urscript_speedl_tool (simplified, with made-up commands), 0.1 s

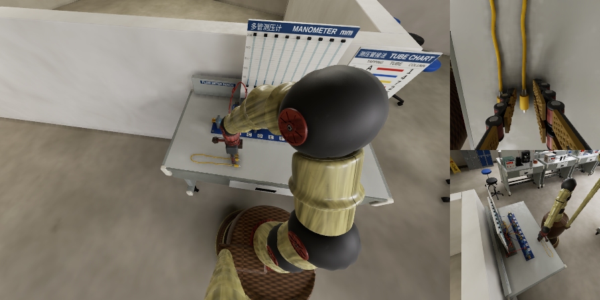R 51 738 372, 10 99 -1, 11 0 99, 27. Base. Camera 761, 0 87 50, 100 0 0

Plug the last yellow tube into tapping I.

speedl(in_tool([0.000, 0.000, 0.000, -0.02, 0.02, 0.00]), a=5)
rq_move(255)
set_base([0.000, 0.000, 0.00])
